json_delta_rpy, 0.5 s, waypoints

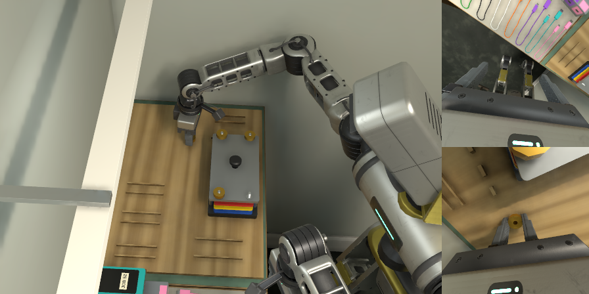R 344 -570 844, 0 0 -100, 50 87 0, 27. L 347 75 1076, 0 0 -100, 0 -100 0, 110. Base. Camera 655 486 2103, -23 -60 -76, -95 31 4

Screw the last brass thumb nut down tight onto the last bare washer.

{"right": {"position": {"x": -1.8, "y": 10.2, "z": 45.3}, "rotation": {"roll": 0.2, "pitch": 0.3, "yaw": 6.2}, "grip": 0.01}, "left": {"position": {"x": 0.0, "y": 0.0, "z": 0.2}}}
